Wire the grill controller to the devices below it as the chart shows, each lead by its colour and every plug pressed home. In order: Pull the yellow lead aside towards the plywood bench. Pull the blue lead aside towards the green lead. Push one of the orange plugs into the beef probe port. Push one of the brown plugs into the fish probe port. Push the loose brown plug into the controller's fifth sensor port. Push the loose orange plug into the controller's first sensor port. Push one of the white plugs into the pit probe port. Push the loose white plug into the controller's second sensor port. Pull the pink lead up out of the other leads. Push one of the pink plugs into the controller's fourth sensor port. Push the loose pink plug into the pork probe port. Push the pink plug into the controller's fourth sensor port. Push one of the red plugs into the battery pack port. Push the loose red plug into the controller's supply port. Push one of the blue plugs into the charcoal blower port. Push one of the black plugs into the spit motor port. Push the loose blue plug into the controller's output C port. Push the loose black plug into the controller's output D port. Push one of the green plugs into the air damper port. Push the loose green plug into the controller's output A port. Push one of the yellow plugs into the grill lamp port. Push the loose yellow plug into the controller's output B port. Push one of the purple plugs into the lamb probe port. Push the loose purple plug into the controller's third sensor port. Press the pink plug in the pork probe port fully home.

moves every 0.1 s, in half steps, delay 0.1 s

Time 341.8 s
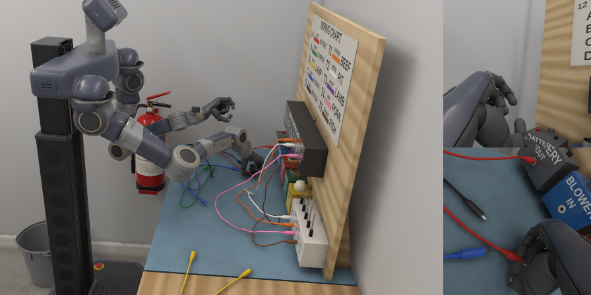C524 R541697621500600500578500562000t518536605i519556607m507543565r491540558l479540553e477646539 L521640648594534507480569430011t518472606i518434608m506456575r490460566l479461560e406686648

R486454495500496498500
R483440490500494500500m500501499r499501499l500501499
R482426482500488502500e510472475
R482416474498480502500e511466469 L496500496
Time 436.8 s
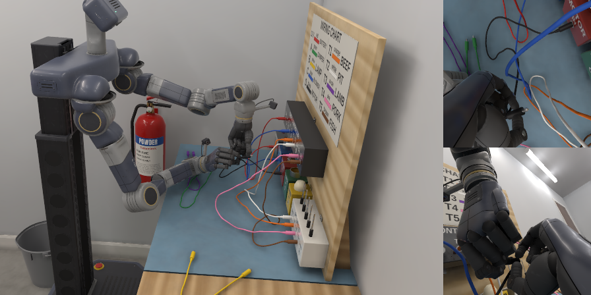C524 R527656574596496473479425437000t517535605i519555607m506543570r490541562l478540557e445678538 L531656574513579440518438424003t517466606i518441608m506455562r490457556l478458551e487628640

Lt500507501i499493500m500501505r500500503l500502503
Rt501503499i500497499 Lt500504500i499495499m500502507r500501504l501503505
Rt501504499i500497499m500500498r500500498l500500499 Lt500501500i500498499m500501508r500502507l501502506
Rt501504499i501496499m500500497l500501498 Lm500500506r500501504
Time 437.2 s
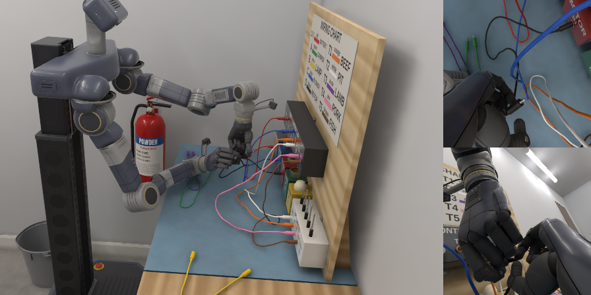C524 R527655574596496473479425437000t517536605i519553606m506543570r490541562l478540556e445678538 L531656574513579440518438424011t517472606i517435608m506457568r490458559l478460554e487628640

Rt501505498i501496498r500500497l501501498 L498496504m500500504r500499503l500500504
Rt501506497i501495498m500501498l501501498 L495480514r500500502l500500502
R498496502t501507497i501495498m500501498r500501498l500501498 L494462524m500500502r500500502
R501488506500500502500i501494498m500500497r499501498 L493442533l501500501e508470523
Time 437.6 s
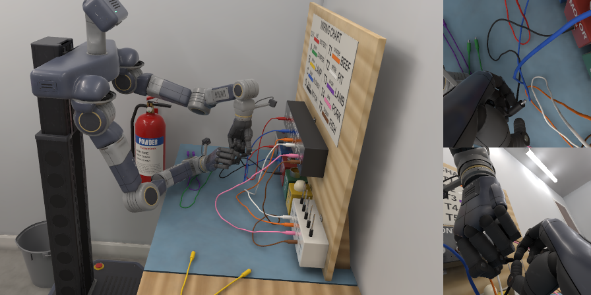C524 R527655574596496473479425437000t518537605i520552606m506544567r490541559l479541554e445678538 L531653576514579440518438424010t517471606i518435608m506457573r490459564l478461559e487627641

R507478511502500502500t500505498i500496498m500500498l500500498 L492428539r500501501e511446535
R512464517504502504500t500504499i499497499m501500500l500499500 L494418544r500501501e510420547
R520450522505504509500m500500502r500500501l501499501e525486532 L494412546r500501501e503402551
R536440527509506513500m500500503r500500502l501499502e536478546 L496408546e496398546
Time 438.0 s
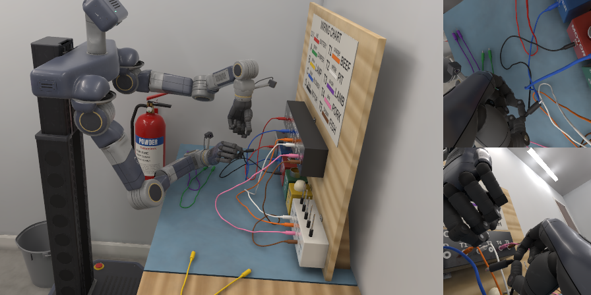C524 R531648578596500471481426436000t517537606i519551608m507544565r490542558l478540553e450676542 L530635586514579440518438423010t517471606i518435608m506457574r490460566l479461560e489611652

R550436529510508517500t501505498i501496498r500500502e553462551 L496406544500500500500e487398537
R564442524512508521500m500500502l500500501e561448554 L498406540e479398528
R575456517514508521500r500500501l500500501e557442554 L498408538e472400519
R573472509512506517500m500500501e546446546 L497428528e475424510
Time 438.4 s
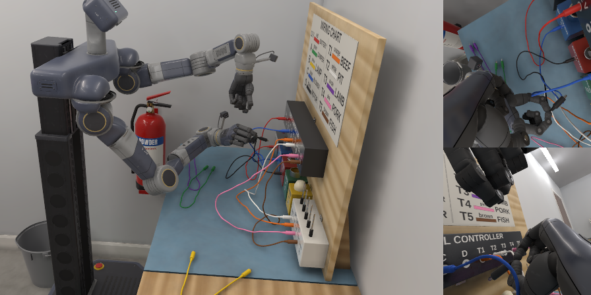C524 R542638583593515466486429431000t517537607i520551608m507544568r490542560l478540554e459669551 L530617594514579440518438423010t517471606i518435608m506457574r490460566l479461560e486594658

R560486502509504513500t501506497i501495497e533458535 L497464514e488466503
R534496497
R510500497502500502500t501507496i501494496
Rt501508496
